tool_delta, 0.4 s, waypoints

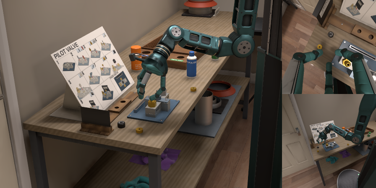R -9 659 1490, -37 92 -12, 39 26 88, 40, tips 0 -28 152, 24 14 152, -25 14 152. Base. Camera 1636, -1 40 91, 100 3 0

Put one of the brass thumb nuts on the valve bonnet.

R485457545515511473499t500500500i500500500m500500500 B500500500
